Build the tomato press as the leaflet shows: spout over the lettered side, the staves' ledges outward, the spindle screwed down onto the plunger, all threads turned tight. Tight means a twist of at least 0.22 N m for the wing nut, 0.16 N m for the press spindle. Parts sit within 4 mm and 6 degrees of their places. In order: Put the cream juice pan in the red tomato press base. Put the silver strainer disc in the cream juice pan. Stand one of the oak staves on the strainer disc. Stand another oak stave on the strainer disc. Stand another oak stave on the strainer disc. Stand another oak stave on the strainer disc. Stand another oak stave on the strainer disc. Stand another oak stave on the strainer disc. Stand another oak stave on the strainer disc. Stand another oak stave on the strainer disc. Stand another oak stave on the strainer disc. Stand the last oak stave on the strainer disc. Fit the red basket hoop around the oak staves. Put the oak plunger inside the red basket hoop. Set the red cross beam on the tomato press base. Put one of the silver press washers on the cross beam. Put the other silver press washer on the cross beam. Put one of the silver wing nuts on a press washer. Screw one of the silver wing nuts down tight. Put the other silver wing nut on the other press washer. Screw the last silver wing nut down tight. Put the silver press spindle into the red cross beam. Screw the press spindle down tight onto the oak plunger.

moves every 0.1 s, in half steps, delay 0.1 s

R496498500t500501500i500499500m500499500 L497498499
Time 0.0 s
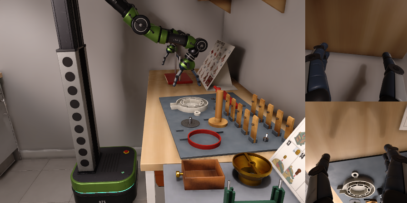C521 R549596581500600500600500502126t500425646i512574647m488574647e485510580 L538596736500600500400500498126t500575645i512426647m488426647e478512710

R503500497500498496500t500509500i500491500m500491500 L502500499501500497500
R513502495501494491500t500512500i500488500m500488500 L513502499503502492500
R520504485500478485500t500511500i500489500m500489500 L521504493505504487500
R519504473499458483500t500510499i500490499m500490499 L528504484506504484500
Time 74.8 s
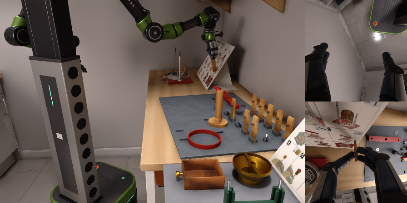C521 R587561607520596482527477406003t500489645i512510646m488510647e500521575 L368593638515595526451530418126t500575645i512426647m488426647e324518565

R402524643497436499500
R394526635497436499500
R387530630498436496500
R383532620499438498500
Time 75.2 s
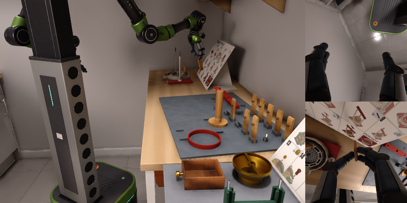C521 R572565629526596488556475421003t500490645i512510646m488510647e494523581 L368593638515595526451530418126t500575645i512426647m488426647e324518565

R385536613499442498500
R402538602499454498500
R423540586500466500500
R453534563500480500500
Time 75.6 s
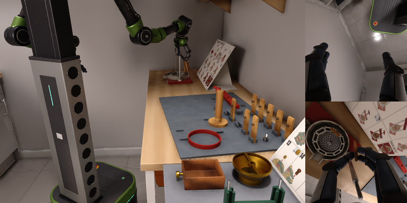C521 R554572649530595496578473443003t500490645i512510646m488510647e485526586 L368593638515595526451530418126t500575645i512426647m488426647e324518565

R475526543
R490514522
hold
hold
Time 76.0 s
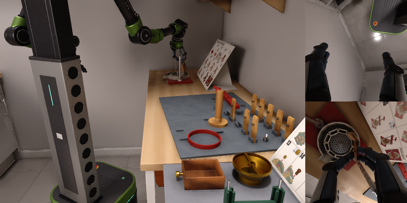C521 R549576656530595497581473448003t500490645i512510646m488510647e483525590 L368593638515595526451530418126t500575645i512426647m488426647e325518565

hold
hold
R497498499
R497498497
Rm500491496
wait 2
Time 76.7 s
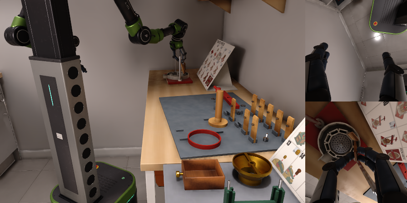C521 R549576656530595498581473448003t500489645i512510646m488510646e483525590 L368593638515595526451530418126t500575645i512426647m488426647e325518565

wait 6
R500504500503502501500
R500508500504502505500
R500510500
R498506501
